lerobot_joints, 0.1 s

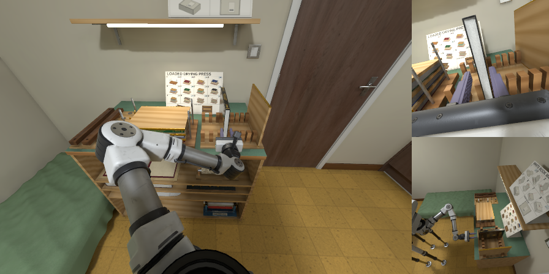R joints -42 107 115 129 5 -84 60, 811 -98 139, 100 -1 0, -1 -100 0, 33. Torso joints 608. Base. Head 0 39. Camera 256 0 551, 78 0 -63, 0 -100 0
{"j1.pos": -42.1, "j2.pos": 106.7, "j3.pos": 114.9, "j4.pos": 129.3, "j5.pos": 5.3, "j6.pos": -84.5, "j7.pos": 60.2, "grip.pos": 30, "t1.pos": 608.1, "forward.pos": 0.0, "left.pos": 0.0, "turn_left.pos": 0.0, "pan.pos": 0.0, "tilt.pos": 39.0}

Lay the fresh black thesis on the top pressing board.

{"j1.pos": -40.7, "j2.pos": 105.6, "j3.pos": 115.2, "j4.pos": 123.5, "j5.pos": 5.6, "j6.pos": -80.5, "j7.pos": 60.0, "grip.pos": 30, "t1.pos": 608.1, "forward.pos": -0.1, "left.pos": 0.0, "turn_left.pos": 0.0, "pan.pos": 0.0, "tilt.pos": 39.0}
